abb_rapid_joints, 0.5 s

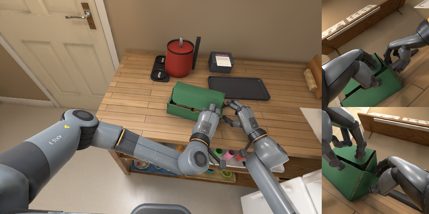R joints -22 30 -8 104 -22 19 59, 518 -265 63, 70 41 -58, 62 7 78, 35, tips 17 21 124, 26 73 125, 6 73 125, -13 40 66. L joints 56 16 -101 94 -39 -80 112, 472 -186 90, 72 -27 -64, -59 25 -77, 36, tips 16 -21 123, 26 -73 125, 6 -75 124, -13 -40 66. Torso joints 645. Base. Head 2 52. Camera 123 3 592, 62 2 -79, 3 -100 0
T_ROB_R: MoveAbsJ [-21.8,30.1,-8.5,104.1,-22.2,18.6,58.6], vmax, fine, tool0;
T_ROB_R: g_MoveTo 35.2;
T_ROB_R: Set_thumb [17.0,21.0,123.9];
T_ROB_R: Set_index [25.9,72.8,124.6];
T_ROB_R: Set_middle [5.6,72.7,124.7];
T_ROB_R: Set_ring [-13.1,40.0,66.5];
T_ROB_L: MoveAbsJ [56.2,16.2,-101.2,94.3,-39.4,-79.7,112.1], vmax, fine, tool0;
T_ROB_L: g_MoveTo 36.1;
T_ROB_L: Set_thumb [16.4,-21.1,123.5];
T_ROB_L: Set_index [25.9,-72.7,124.6];
T_ROB_L: Set_middle [5.6,-74.7,124.4];
T_ROB_L: Set_ring [-13.1,-39.9,66.5];
Set_torso [644.6];
Set_base [0.0,0.0,0.0];
Set_head [2.0,52.1];

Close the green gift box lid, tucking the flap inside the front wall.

T_ROB_R: MoveAbsJ [-21.6,30.4,-8.9,103.6,-22.2,18.2,58.7], vmax, fine, tool0;
T_ROB_R: g_MoveTo 20.1;
T_ROB_R: Set_thumb [17.1,21.0,123.9];
T_ROB_R: Set_index [25.0,63.7,122.9];
T_ROB_R: Set_middle [5.6,72.6,124.6];
T_ROB_R: Set_ring [-13.3,40.7,65.7];
T_ROB_L: MoveAbsJ [55.9,15.6,-101.4,92.1,-39.6,-78.4,113.3], vmax, fine, tool0;
T_ROB_L: g_MoveTo 37.0;
T_ROB_L: Set_thumb [16.6,-21.5,123.5];
T_ROB_L: Set_index [25.8,-72.9,124.6];
T_ROB_L: Set_middle [5.6,-76.4,125.2];
T_ROB_L: Set_ring [-13.2,-40.3,66.0];
